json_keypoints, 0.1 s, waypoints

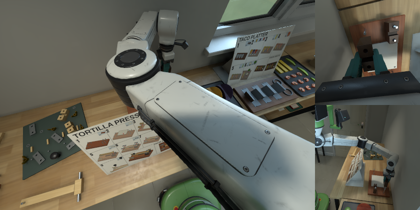R 930 1 177, 0 0 -100, -100 0 0, 30. Base. Head -17 63. Camera 503 177 618, 43 -13 -89, -29 -96 0
{"arm": {"points": [930.5, 0.4, 297.3, 955.1, 1.0, 177.3, 905.5, 0.8, 177.4]}, "base": [0.0, 0.0, 0.000], "head": [-0.299, 1.100]}

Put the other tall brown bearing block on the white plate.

{"arm": {"points": [930.1, -8.1, 293.9, 949.8, -7.5, 173.9, 910.0, -7.7, 174.0]}, "base": [0.0, -0.3, 0.000], "head": [-0.281, 1.100]}
